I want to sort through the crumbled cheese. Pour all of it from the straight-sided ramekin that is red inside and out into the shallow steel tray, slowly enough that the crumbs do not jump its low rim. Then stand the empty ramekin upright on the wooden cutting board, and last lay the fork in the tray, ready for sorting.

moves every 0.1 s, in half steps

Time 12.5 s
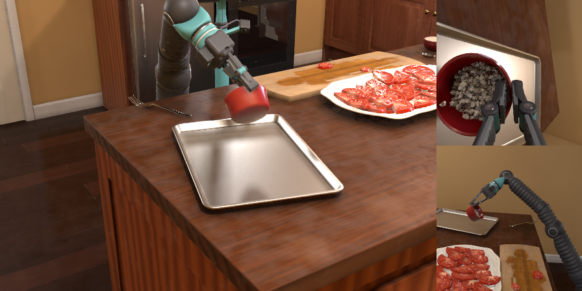C526 R517600540564561453522427435006e467625641

hold
hold
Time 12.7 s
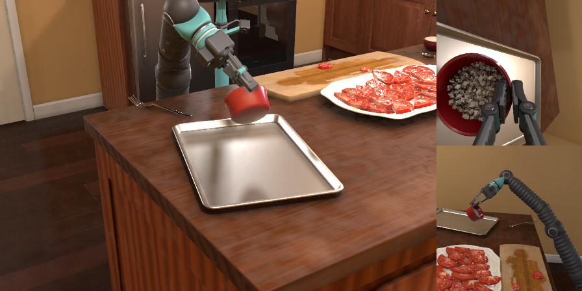C526 R517600540564561453522427435006e467625641

hold
hold
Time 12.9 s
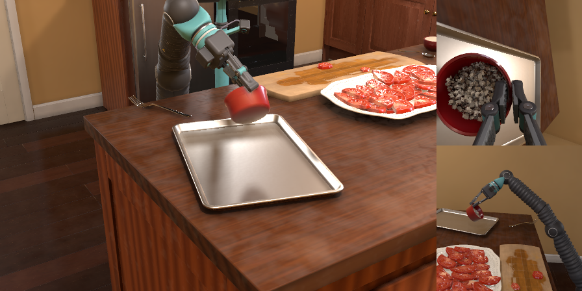C526 R517600540564561453522427435006e467625641

hold
hold
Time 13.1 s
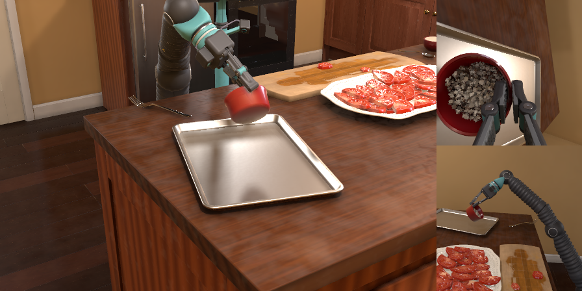C526 R517600540564561453522427435006e467625641

hold
hold
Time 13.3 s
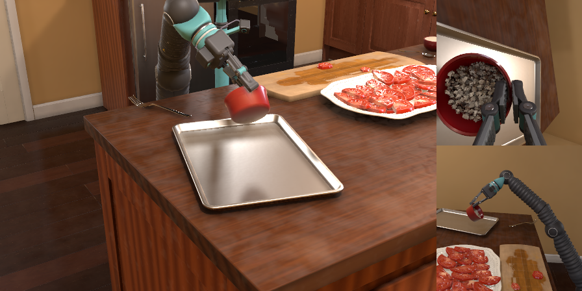C526 R517600540563561453522427435006e467625641

hold
hold
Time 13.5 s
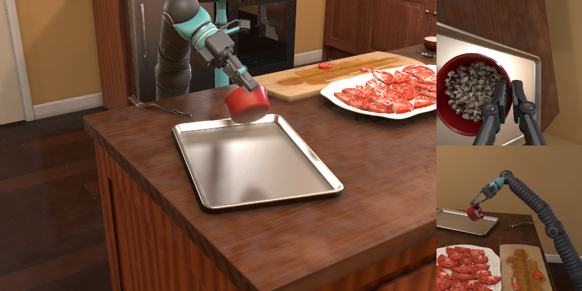C526 R517600540563561453522427435006e467625641

hold
R505500487494498500500
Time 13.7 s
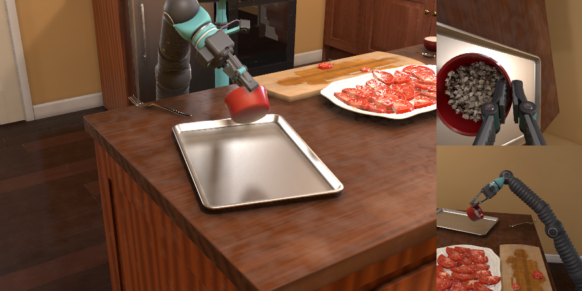C526 R517600540563561453522427435006e467625641

R512500472486494498500
R520504458477488497500
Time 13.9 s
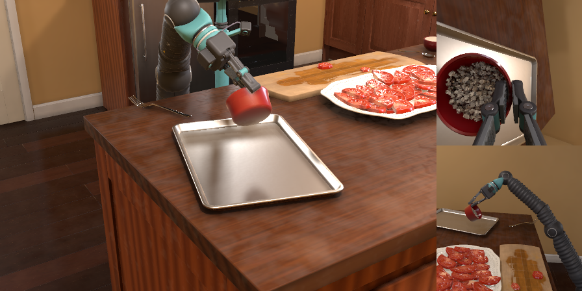C526 R518600538564560452523425438006e467626640

R522504453469486496500
R518506462468486498500
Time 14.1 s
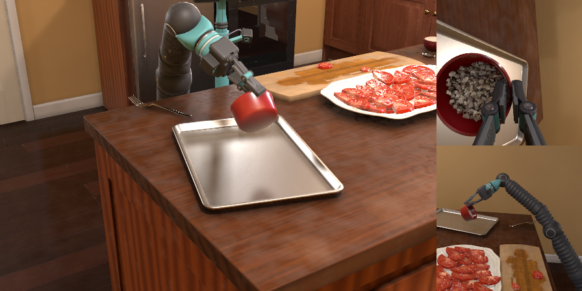C526 R521601532568553449525418449006e467626639

R510502480468486498500
R503502497468488498500
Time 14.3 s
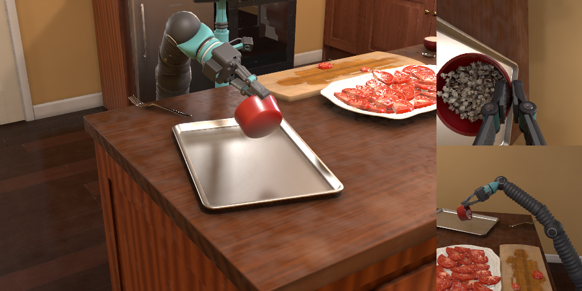C526 R522601529571546447527412460006e466625641

R499506508470490498500
R496506516472492499500
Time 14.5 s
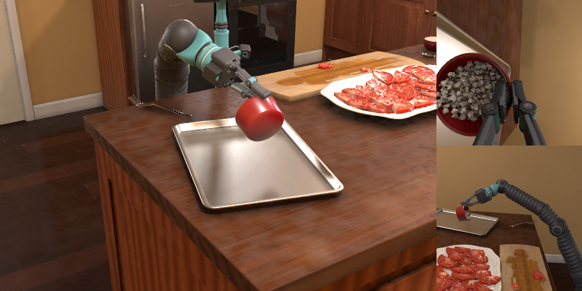C526 R522602530574539445528408471006e465620648

R496508516473492502500
R496506516473492502500
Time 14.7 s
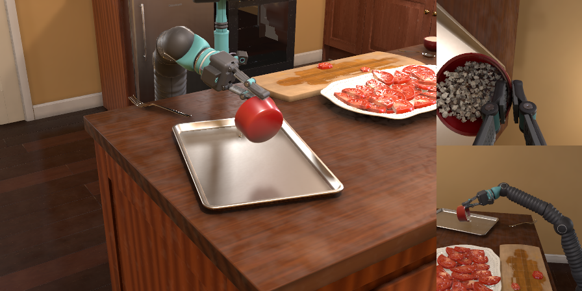C526 R522603531576534444528406482006e464617653

R498506514474494500500
R497506512476496501500
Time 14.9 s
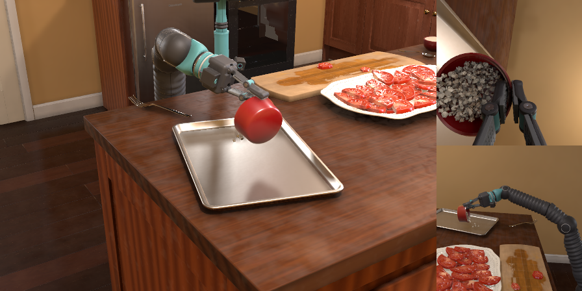C526 R522604533577528443529405492006e463615657

R498504510478496502500
R497502507478494500500
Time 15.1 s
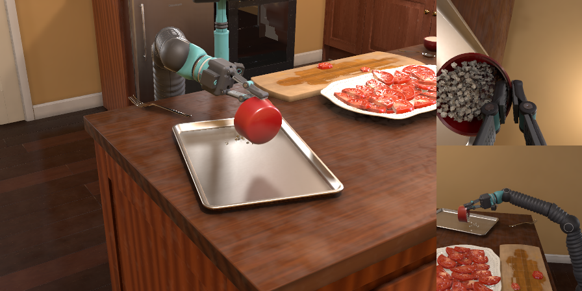C526 R521604534578523442529404500006e462614660

R498502506478496500500
R498502504478496500500
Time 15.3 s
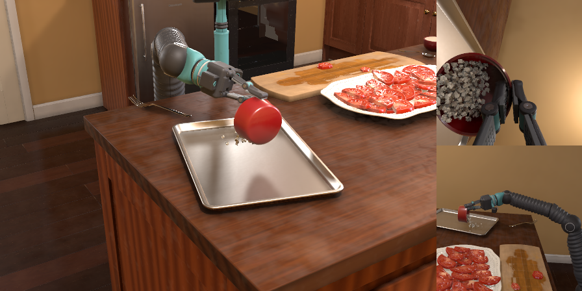C526 R521605534579519441529405508006e462613662

R500500500480498500500
R500502496480498500500
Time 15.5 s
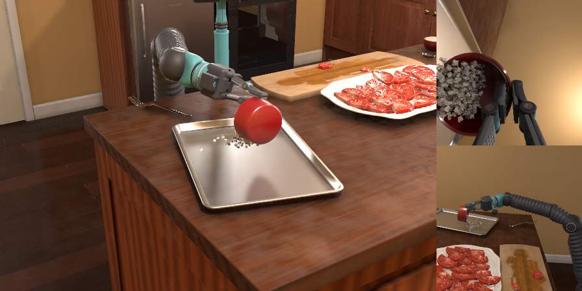C526 R521605534579514441529405516006e461613663

R502500494480498500500
R502500490481498499500
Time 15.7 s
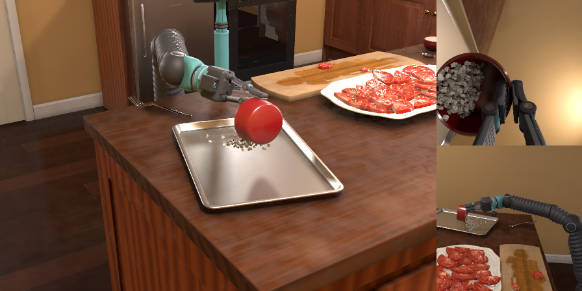C526 R521605534580510441529407523006e461613663

R502500486481498499500
R501500481481498499500
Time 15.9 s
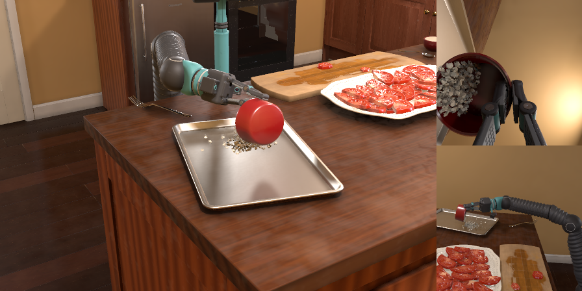C526 R522605532580505441528409529006e462614662

R504500480481500499500
R505500478481500499500
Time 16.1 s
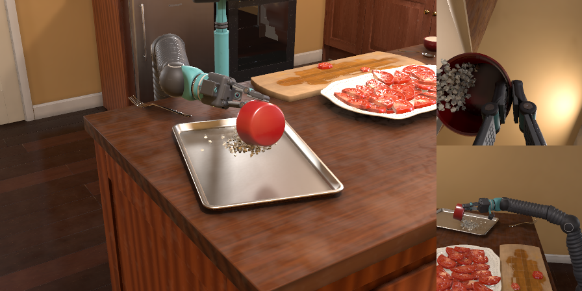C526 R522605530581501441527411536006e462614660

R505500474481500499500
R503496471481502499500
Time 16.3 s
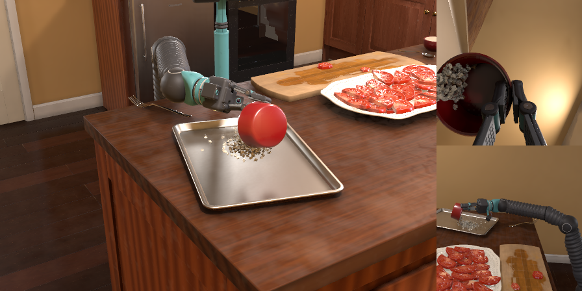C526 R523606528581498441527413540006e462616657

R505492472481502499500
R504488476481502499500
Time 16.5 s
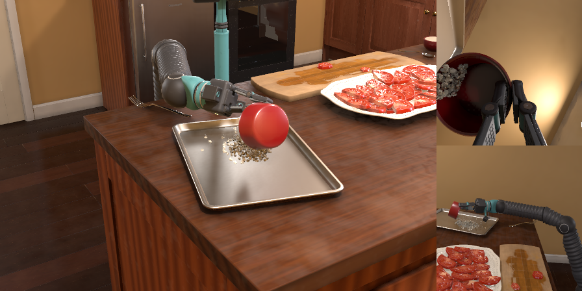C526 R523605524580492441527416547006e463617654

R502486479481502499500
R502482484482502497500
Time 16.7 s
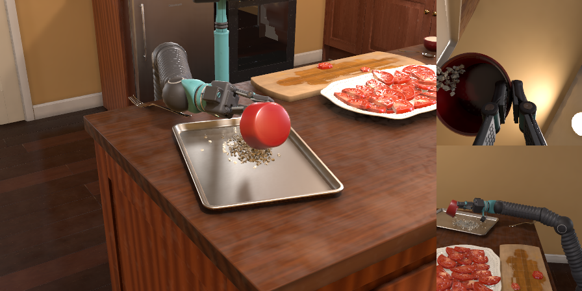C526 R524603522580488441527420553006e463618651

R501482487482502497500
R499486491486502498500
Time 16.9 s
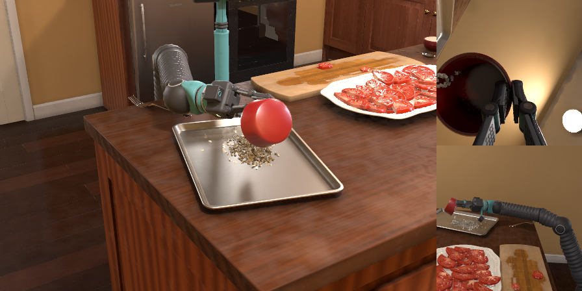C526 R524602520579484441527422556006e464619649

R500486494490500498500
R501490498494500498500
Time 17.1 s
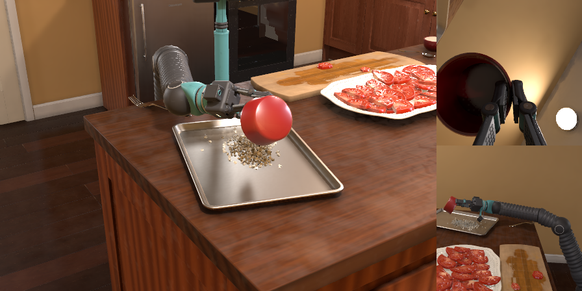C526 R524601519579481441527424560006e464620648

R500498500496500498500
hold
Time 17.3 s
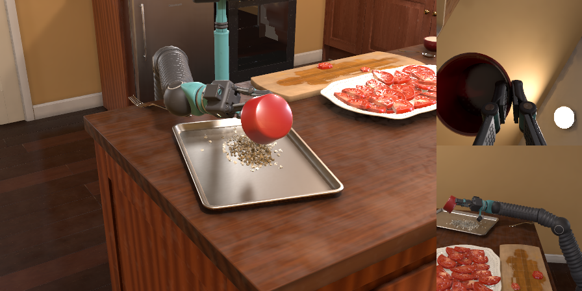C526 R524600519579480442526425561006e464620648

hold
R500498500
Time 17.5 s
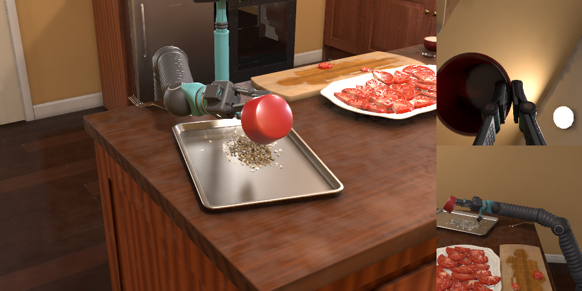C526 R524600519579479442526426562006e464620648

hold
hold
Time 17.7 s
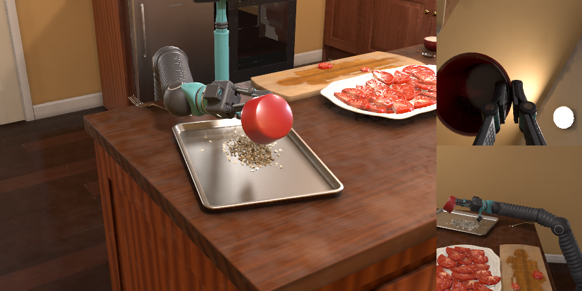C526 R524600519579479442526426562006e464620648

R500498504504500500500
R502496512513498501500
